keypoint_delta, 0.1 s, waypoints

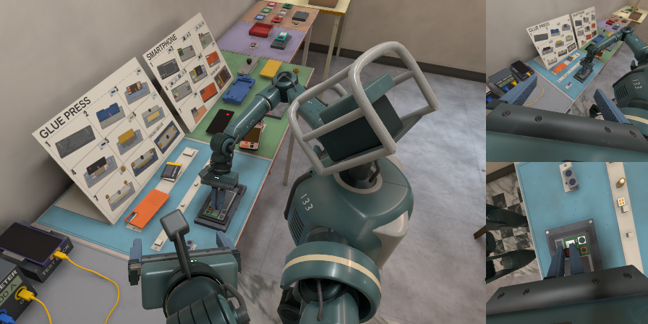R -51 875 752, -7 92 -38, -94 7 34, 11. L -76 440 302, -26 50 82, 97 12 23, 110. Base. Camera 932, 2 67 74, 100 -4 0

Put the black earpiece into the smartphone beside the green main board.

R505509471506505518514505515 L500500500 B501500500
